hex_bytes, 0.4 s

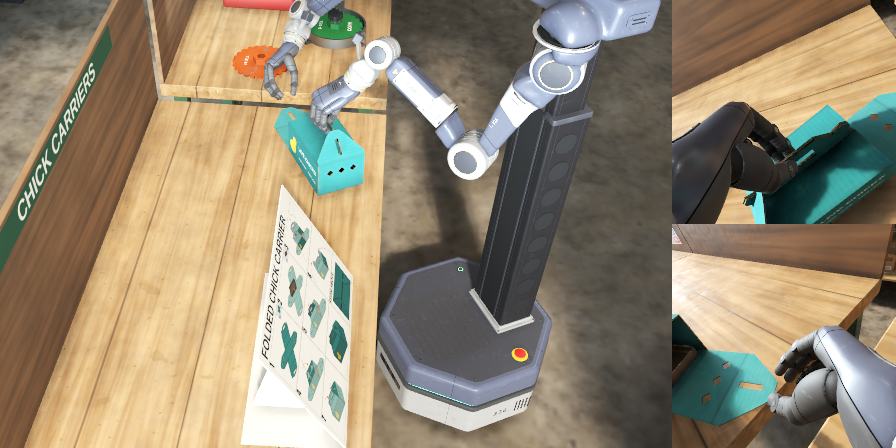R -98 1299 1831, 28 67 -69, -93 0 -37, 20, tips 14 29 125, 21 65 125, 4 65 125, -13 65 122, -28 67 109. L 11 1194 1570, -3 99 13, 97 0 24, 0, tips 16 -40 124, 21 -54 126, 5 -53 124, -12 -50 122, -27 -55 109. Base. Camera 2199, 2 70 71, 100 -3 0

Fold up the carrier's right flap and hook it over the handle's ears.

800800800800800800CA38008008008008008008008008008008008008008008007F67F37DE800800800FFF8027E67F17FC82E7ED7FD80E7FE80A8287EC7FB81D7F8800800800
